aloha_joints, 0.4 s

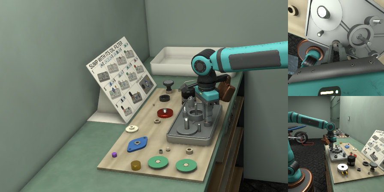R joints 22 -9 111 0 78 126, 523 -190 77, 0 0 -100, 52 -85 0, 18. Camera 385 1150 788, 25 -88 -41, -97 -23 -10
[0.390, -0.157, 1.941, 0.003, 1.353, 2.205, 0.16]

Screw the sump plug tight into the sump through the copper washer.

[0.391, -0.156, 1.941, 0.001, 1.353, 2.920, 0.00]
